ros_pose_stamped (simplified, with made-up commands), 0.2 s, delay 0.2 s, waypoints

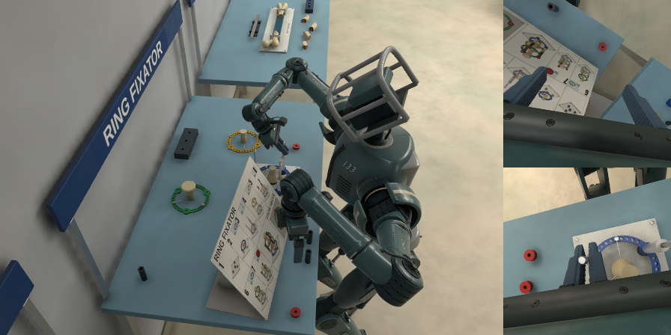R 252 -259 127, -55 15 -82, 27 96 0, 7. L 333 280 297, 0 0 -100, 0 100 0, 110. Base. Camera 503 971 1245, -7 -72 -69, -99 13 -3
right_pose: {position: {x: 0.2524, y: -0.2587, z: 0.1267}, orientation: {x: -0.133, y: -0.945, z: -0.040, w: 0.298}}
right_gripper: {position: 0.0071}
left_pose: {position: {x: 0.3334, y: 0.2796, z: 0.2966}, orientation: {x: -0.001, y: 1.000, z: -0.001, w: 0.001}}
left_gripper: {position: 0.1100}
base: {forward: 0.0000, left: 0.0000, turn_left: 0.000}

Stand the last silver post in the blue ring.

right_pose: {position: {x: 0.2525, y: -0.2586, z: 0.1232}, orientation: {x: -0.133, y: -0.945, z: -0.043, w: 0.295}}
right_gripper: {position: 0.0261}
left_pose: {position: {x: 0.3340, y: 0.2793, z: 0.2963}, orientation: {x: -0.001, y: 1.000, z: 0.000, w: 0.000}}
base: {forward: 0.0004, left: 0.0003, turn_left: 0.000}
